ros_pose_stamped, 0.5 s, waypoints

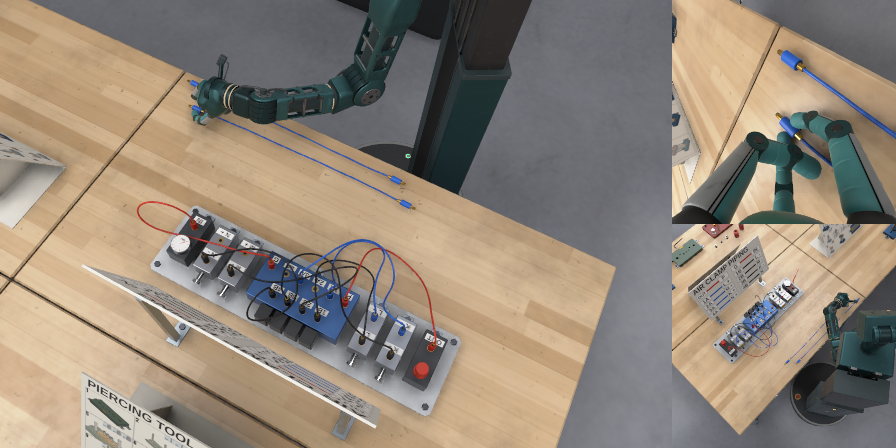R 566 25 20, 59 -33 -74, -64 36 -67, 26, tips 0 30 107, 15 9 153, -15 8 153. Base. Camera 272 968 1233, -4 -44 -90, -100 4 2
pose: {position: {x: 0.5660, y: 0.0250, z: 0.0201}, orientation: {x: -0.472, y: 0.804, z: -0.311, w: 0.184}}
gripper: {position: 0.0262}
thumb: {thumb_x: 0.0000, thumb_y: 0.0295, thumb_z: 0.1066}
index: {index_x: 0.0154, index_y: 0.0089, index_z: 0.1528}
middle: {middle_x: -0.0146, middle_y: 0.0084, middle_z: 0.1533}
base: {forward: 0.0000, left: 0.0000, turn_left: 0.000}

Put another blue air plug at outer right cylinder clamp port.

pose: {position: {x: 0.5666, y: 0.0254, z: 0.0167}, orientation: {x: -0.472, y: 0.804, z: -0.310, w: 0.183}}
gripper: {position: 0.0075}
thumb: {thumb_x: 0.0000, thumb_y: 0.0294, thumb_z: 0.1059}
index: {index_x: 0.0060, index_y: 0.0045, index_z: 0.1502}
middle: {middle_x: -0.0044, middle_y: 0.0041, middle_z: 0.1494}
base: {forward: 0.0000, left: 0.0000, turn_left: -0.001}
